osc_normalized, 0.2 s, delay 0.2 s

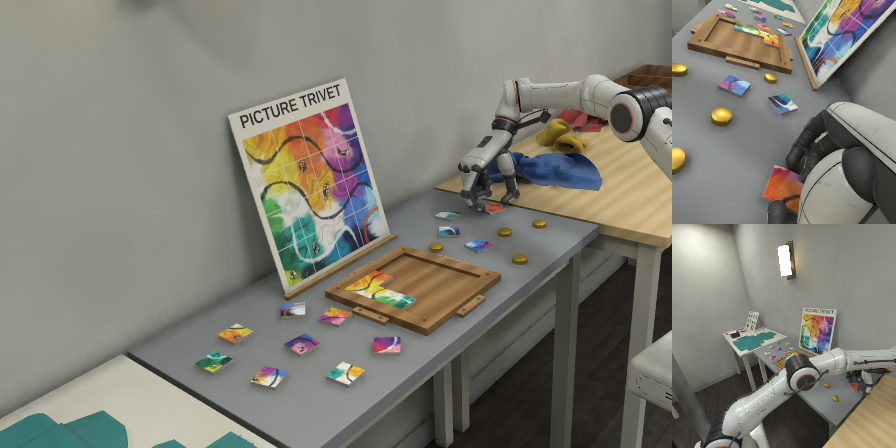R 693 -40 826, -25 6 -97, 23 97 1, 29, tips 23 32 156, 23 102 157, 9 62 105, -14 57 94, -30 55 85. Base. Camera -401 1234 1528, 74 -54 -40, -61 -79 -8

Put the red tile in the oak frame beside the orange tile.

[-0.001, 0.001, -0.005, 0.000, 0.000, 0.000, 0.64, -0.003, -0.006, 0.005, 0.000, 0.000, 0.000, 0.000, 0.000, -0.007, 0.000, 0.000, 0.000, 0.000, 0.000, 0.000, 0.000, 0.000, 0.000]
